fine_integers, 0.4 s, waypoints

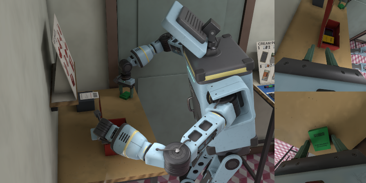R 422 -488 18, -1 0 -100, 79 -61 -1, 73. L 537 166 184, 6 -71 -70, -99 -13 4, 36. Base. Camera 452 1344 1089, -5 -87 -50, -100 5 0
42202,-48760,1774,-28150,-13864,233,7341,53663,16624,18407,18779,-16218,7508,3603,0,0,0

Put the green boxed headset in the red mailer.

42196,-48778,1759,-28153,-13863,226,6647,53663,16620,18382,18781,-16215,7503,3603,-5,-14,0
